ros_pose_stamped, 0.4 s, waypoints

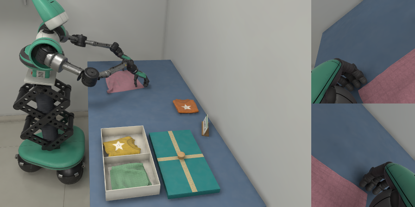R 675 -81 19, 1 0 -100, 98 22 1, 50, tips 15 14 125, 21 79 126, 4 80 125, -13 79 122, -28 82 109. L 613 206 18, 0 0 -100, -99 -17 0, 50, tips 15 -14 125, 21 -79 126, 4 -79 125, -13 -80 122, -27 -82 109. Base. Camera 325 -1895 990, 22 82 -52, 97 -22 7
right_pose: {position: {x: 0.6751, y: -0.0812, z: 0.0190}, orientation: {x: 0.625, y: 0.781, z: 0.001, w: 0.005}}
right_gripper: {position: 0.0504}
right_thumb: {thumb_x: 0.0151, thumb_y: 0.0141, thumb_z: 0.1246}
right_index: {index_x: 0.0209, index_y: 0.0793, index_z: 0.1258}
right_middle: {middle_x: 0.0039, middle_y: 0.0796, middle_z: 0.1250}
right_ring: {ring_x: -0.0127, ring_y: 0.0795, ring_z: 0.1218}
right_little: {little_x: -0.0278, little_y: 0.0819, little_z: 0.1091}
left_pose: {position: {x: 0.6130, y: 0.2057, z: 0.0176}, orientation: {x: 0.765, y: -0.644, z: 0.000, w: 0.001}}
left_gripper: {position: 0.0503}
left_thumb: {thumb_x: 0.0152, thumb_y: -0.0138, thumb_z: 0.1245}
left_index: {index_x: 0.0208, index_y: -0.0789, index_z: 0.1256}
left_middle: {middle_x: 0.0041, middle_y: -0.0793, middle_z: 0.1250}
left_ring: {ring_x: -0.0127, ring_y: -0.0795, ring_z: 0.1220}
left_little: {little_x: -0.0273, little_y: -0.0818, little_z: 0.1093}
base: {forward: 0.0000, left: 0.0000, turn_left: 0.000}

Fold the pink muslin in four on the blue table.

right_pose: {position: {x: 0.6751, y: -0.0812, z: 0.0150}, orientation: {x: 0.625, y: 0.781, z: -0.002, w: 0.002}}
right_gripper: {position: 0.0509}
right_thumb: {thumb_x: 0.0149, thumb_y: 0.0130, thumb_z: 0.1245}
right_index: {index_x: 0.0209, index_y: 0.0795, index_z: 0.1258}
right_middle: {middle_x: 0.0038, middle_y: 0.0801, middle_z: 0.1251}
right_ring: {ring_x: -0.0127, ring_y: 0.0796, ring_z: 0.1218}
right_little: {little_x: -0.0278, little_y: 0.0813, little_z: 0.1095}
left_pose: {position: {x: 0.6130, y: 0.2057, z: 0.0136}, orientation: {x: 0.765, y: -0.644, z: 0.001, w: 0.002}}
left_gripper: {position: 0.0511}
left_thumb: {thumb_x: 0.0153, thumb_y: -0.0139, thumb_z: 0.1245}
left_little: {little_x: -0.0273, little_y: -0.0820, little_z: 0.1093}
base: {forward: 0.0000, left: 0.0001, turn_left: 0.000}
